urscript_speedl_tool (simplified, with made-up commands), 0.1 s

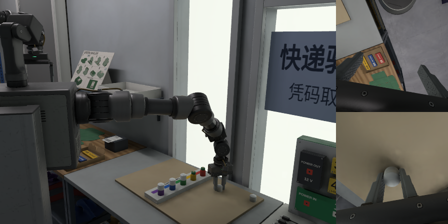R 252 706 1276, 0 100 0, -96 0 -28, 29. L -597 197 1340, 0 100 0, -98 0 -19, 110. Base. Camera 737, 0 25 97, 100 0 0

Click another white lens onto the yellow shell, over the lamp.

right: speedl(in_tool([-0.092, 0.088, -0.105, 0.00, 0.00, 0.00]), a=5)
right: rq_move(211)
left: speedl(in_tool([0.000, 0.000, 0.000, 0.00, 0.00, 0.00]), a=5)
left: rq_move(0)
set_base([0.000, 0.000, 0.00])
